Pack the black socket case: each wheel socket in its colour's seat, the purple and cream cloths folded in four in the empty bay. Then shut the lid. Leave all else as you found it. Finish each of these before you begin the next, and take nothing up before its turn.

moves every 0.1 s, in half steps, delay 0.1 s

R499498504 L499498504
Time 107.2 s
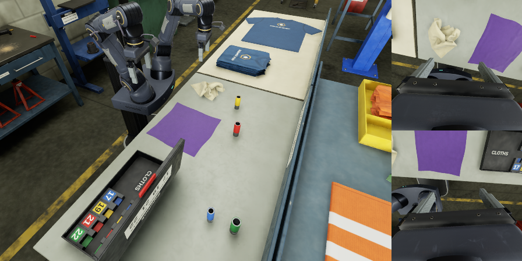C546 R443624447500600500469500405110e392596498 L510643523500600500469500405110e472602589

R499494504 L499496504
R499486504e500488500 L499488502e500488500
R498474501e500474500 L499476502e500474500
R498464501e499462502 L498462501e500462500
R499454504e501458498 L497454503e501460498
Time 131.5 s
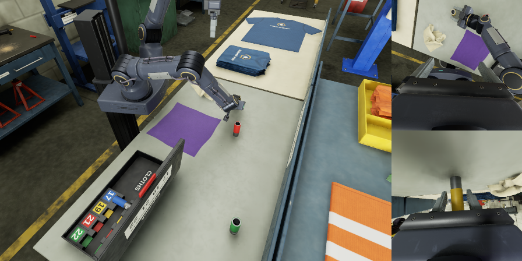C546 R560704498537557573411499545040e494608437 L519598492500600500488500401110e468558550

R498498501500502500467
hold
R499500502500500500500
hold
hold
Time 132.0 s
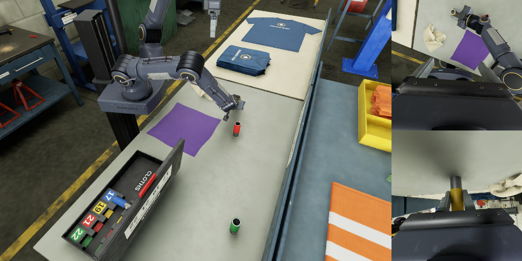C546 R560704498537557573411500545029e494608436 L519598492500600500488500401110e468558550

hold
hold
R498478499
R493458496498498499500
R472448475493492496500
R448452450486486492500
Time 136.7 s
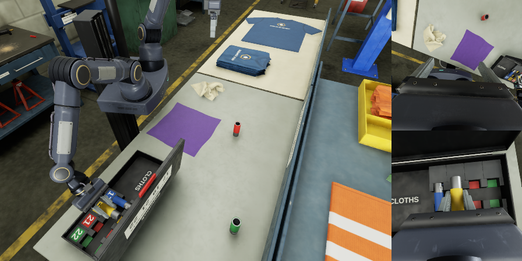C546 R420698332551582474454500411029e402590397 L519598492500600500488500401110e469558550

hold
hold
R501496504
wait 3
R500502500497498495500
R502508499495498490500
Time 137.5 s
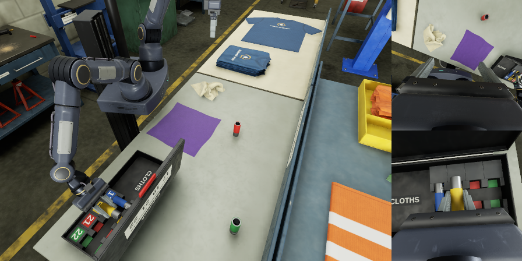C546 R421698332551582474454500411029e402590398 L519598492500600500488500401110e469558550

R502512499493500488500
R502510501493500488500
R499512502
R497516503
R494514505
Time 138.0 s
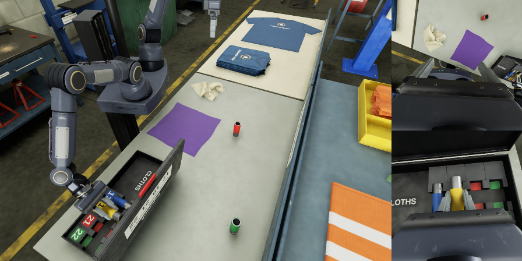C546 R421702332558576471455500411029e397595396 L519598492500600500488500401110e469558550

R493510504
R493508504501500502500
R497512503503500505500
R501514502504500507500
R501514502505500510510
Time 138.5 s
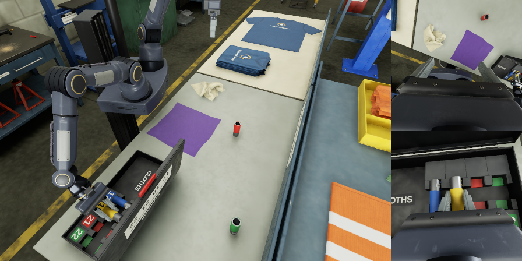C546 R420706332556578472455500411029e397597395 L519598492500600500488500401110e469558550

R500508500504500507508
hold
hold
R499496504498500499500
R499496504
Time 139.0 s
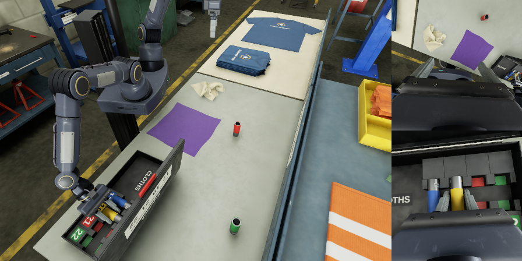C546 R421708332553581474455500411037e400598394 L519598492500600500488500401110e469558550

hold
hold
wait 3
R497478503
R494456505
R495434509504502501500
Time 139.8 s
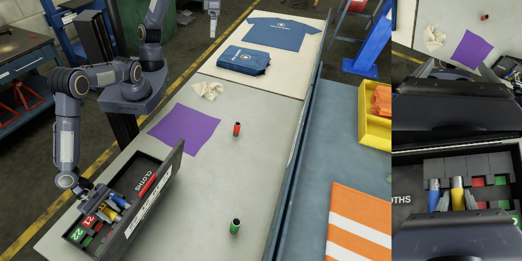C546 R421707332553581473455500411037e400597395 L519598492500600500488500401110e469558550

R501422519508506502504
R516418540514512502500
R530422563522516502507
R542436579529520502500
R548448587531520501503
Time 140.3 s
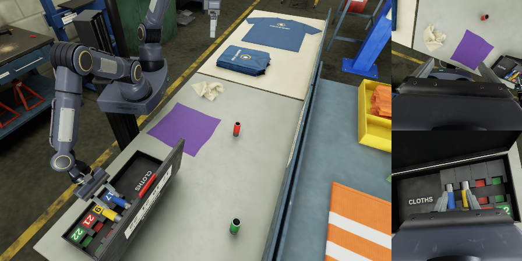C546 R423688340549584478448508415044e407579404 L519598492500600500488500401110e469558550

R552458592531520501500
R557464598533522501503
R561468599533522501500
R560472594534520499503
R562474595535518500500
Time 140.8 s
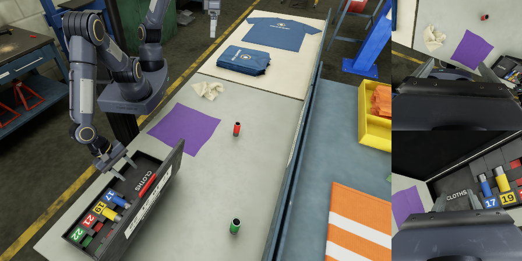C546 R438677364545589492432529432050e416564418 L519598492500600500488500401110e469558550

R565478594535518502503
R566480590532518503500
R568480588535518502503
R569482585535518502500
R574484584534518504503
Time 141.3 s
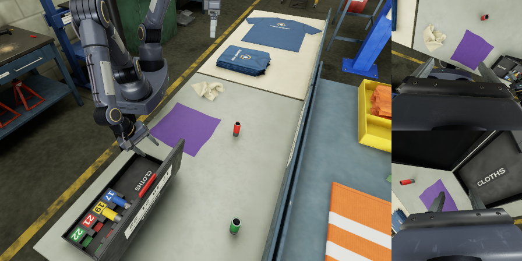C546 R455671388544589512422545456059e419558428 L519598492500600500488500401110e469558550

R578486583534518506500
R579488581536516506503
R578492577535516508500
R583492574535516508503
R588494569533516509500
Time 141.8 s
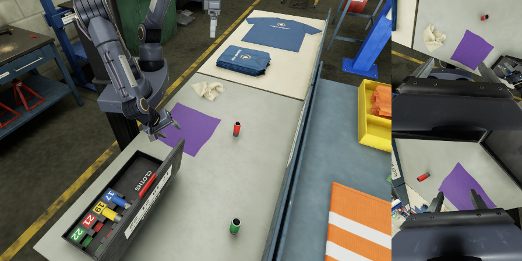C546 R476668409543584533415550484065e422557429 L519598492500600500488500401110e468558550

R591498566532516511500
R592502562532516511500
R596506557533516514500
R598510551531516515500
R599514545531514515503
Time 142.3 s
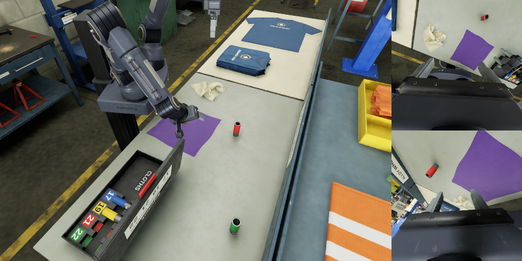C546 R501669425540576551409541511068e434564421 L519598492500600500488500401110e468558550

R599518539529514517500
R601524533528516518500
R600530527526516518500
R600534523526516518500
R593540517525516515500
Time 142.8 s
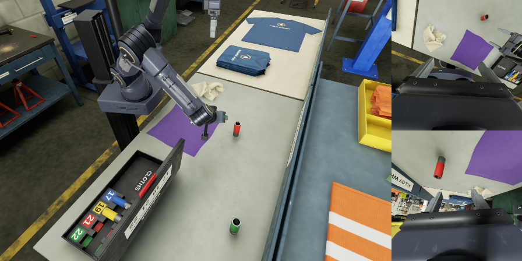C546 R528675435536567565407519532071e456579414 L519598492500600500488500401110e468558550

R582544513523516515500
R558540508518512511500
R534530506512510508500
R513514504
hold
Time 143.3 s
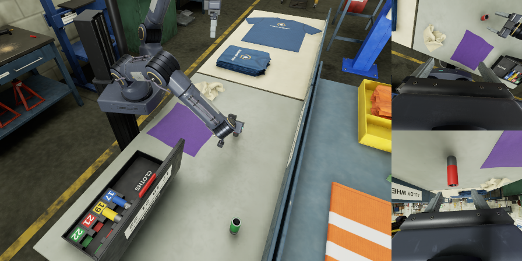C546 R547685438536558573410500544071e471597412 L519598492500600500488500401110e468558550

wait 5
R498498501
hold
hold
R503512505502500501497
R507528510
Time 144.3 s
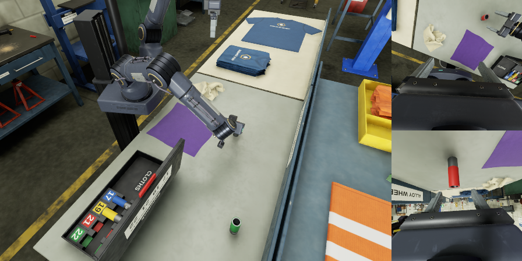C546 R547686438537558573411500545071e472597412 L519598492500600500488500401110e468558550

R512544516
R515552521
R513550520498500499487
R509544519498500499482
R508534517
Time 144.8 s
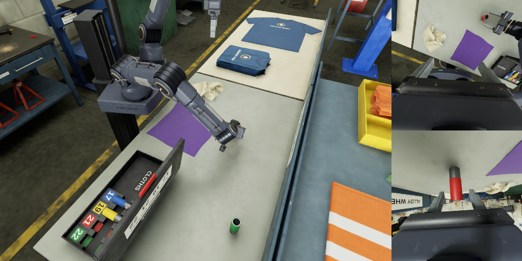C546 R550698442536557573410499545055e477607412 L519598492500600500488500401110e468558550

R504526514
R502514509
hold
hold
R498498501500500500460
R498498501500500500460
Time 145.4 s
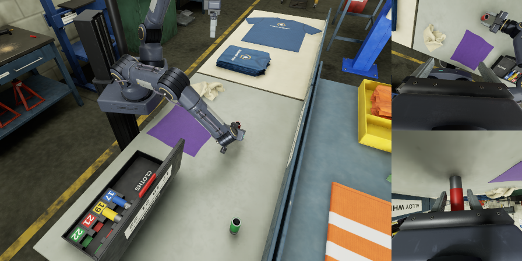C546 R552704444536558573411500545050e479611412 L519598492500600500488500401110e468558550

R498498501500500500460
hold
hold
R499498502500500500464
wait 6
R498476501
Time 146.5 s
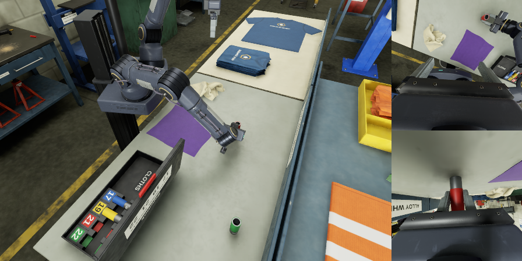C546 R552704444536558573411499545031e479611412 L519598492500600500488500401110e468558550

R491456502499500498500
R463440500489494495500
R428442496479486492500
R405450489476484491500e438410497
R392462483475484493500e431418495
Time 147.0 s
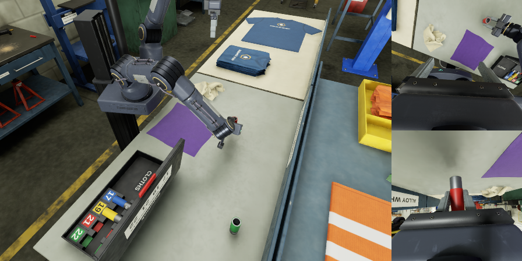C546 R545694443535562570409506541031e473598413 L519598492500600500488500401110e468558550

R388468478475484493500
R387472472473482492500
R389478466473482492500
R389480460473482492500
R391482452473482492500
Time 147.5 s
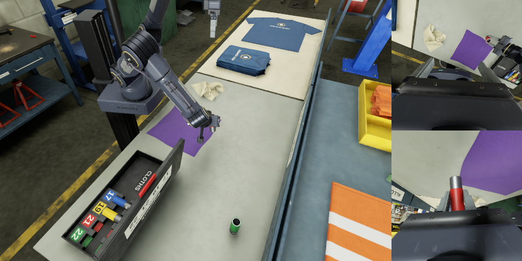C546 R516686437531575558405521524031e454578413 L519598492500600500488500401110e468558550

R393484444473482492500
R398486441473482492500
R400488436473482492500
R404490430471482492500
R405494425471482494500
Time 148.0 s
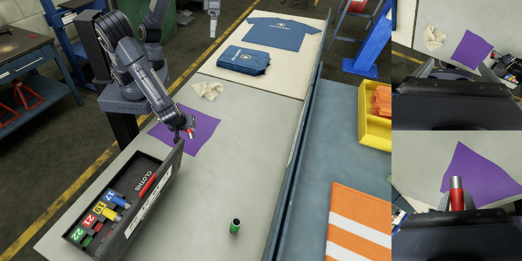C546 R489683422529586543405531502031e436566418 L519598492500600500488500401110e468558550

R412496423473482494500
R412496416471480494500
R417496413471480492500
R421498413473480492500
R422500409471480494500
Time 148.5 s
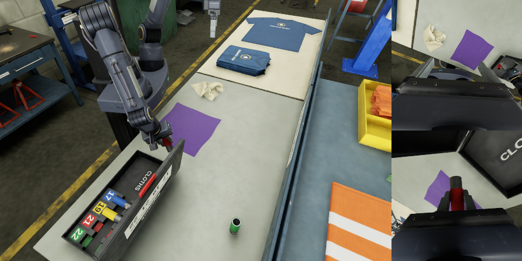C546 R466682401529593524409535477031e426561422 L519598492500600500488500401110e468558550

R427502408471480494500
R431502407471478494500
R432504405473478494500
R433506401473478494500
R433506401471478494500
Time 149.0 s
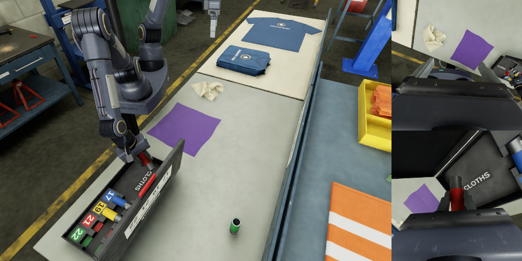C546 R447683376532595506418531452031e420564418 L519598492500600500488500401110e468558550

R438508403471478492500
R439508401471478492500
R441512402473478492500
R441512402473476494500
R441516402471476492500e446564457
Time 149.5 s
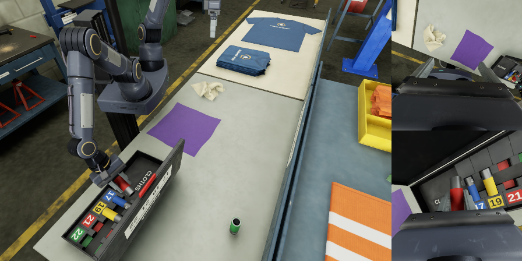C546 R431686349538592490432521430031e412574407 L519598492500600500488500401110e468558550

R443520402471476492500e441572458
R446528412471478492500
R455532425473478492500
R467532447477482493500
R484526470485488496500
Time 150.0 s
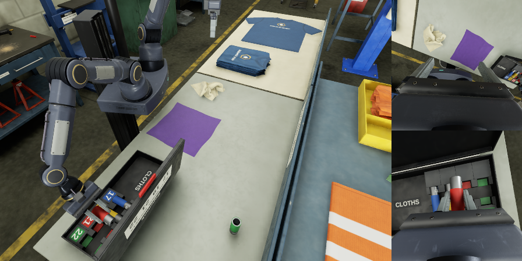C546 R416694324548585477450505414031e398593397 L519598492500600500488500401110e469558550

R493514488
R499502498496500499500
R501496502498500499500
R499496504
hold
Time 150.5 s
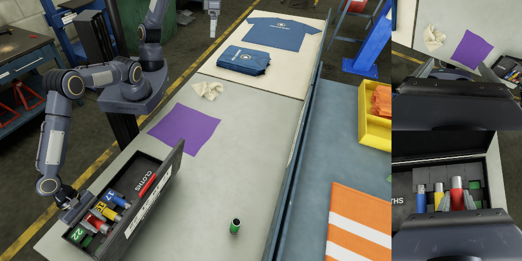C546 R414698320551582474455499411031e395599395 L519598492500600500488500401110e468558550

hold
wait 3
R501496502
hold
hold
hold
